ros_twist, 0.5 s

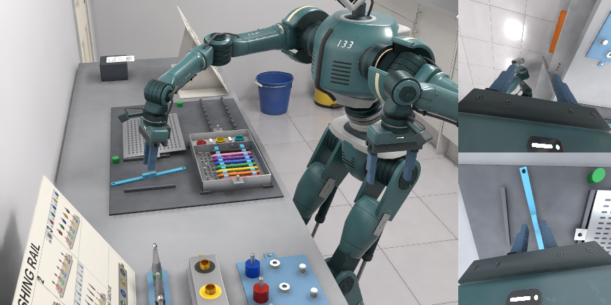R 659 -96 53, 19 -2 -98, -7 -100 0, 26. L 293 442 172, 0 0 -100, 94 -34 0, 75. Base. Camera 1119 1200 785, -43 -78 -46, -87 49 -1

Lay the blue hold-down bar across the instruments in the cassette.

right_twist: {linear: {x: 0.000, y: -0.001, z: -0.054}, angular: {x: -0.01, y: -0.02, z: 0.00}}
right_gripper: {position: 0.026}
left_twist: {linear: {x: 0.000, y: 0.000, z: 0.000}, angular: {x: 0.00, y: 0.00, z: 0.00}}
left_gripper: {position: 0.075}
cmd_vel: {linear: {x: 0.000, y: 0.000}, angular: {z: 0.000}}
